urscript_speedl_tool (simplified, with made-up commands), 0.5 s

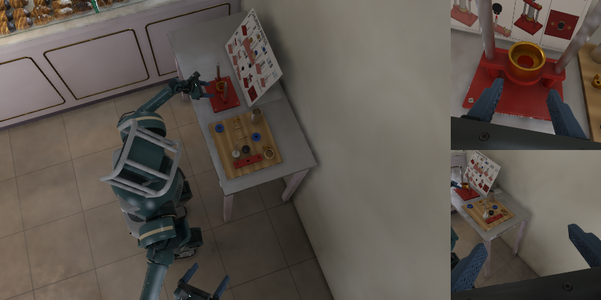R -37 1274 73, 51 40 76, 84 -43 -34, 110. L -66 1733 1009, 76 61 24, 30 1 -96, 60. Base. Camera 1819, 1 93 36, 100 -1 0

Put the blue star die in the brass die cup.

right: speedl(in_tool([0.000, 0.000, 0.000, 0.00, 0.00, 0.00]), a=5)
right: rq_move(0)
left: speedl(in_tool([0.012, 0.183, 0.038, -0.23, 0.02, 0.16]), a=5)
left: rq_move(117)
set_base([0.000, 0.000, 0.000])
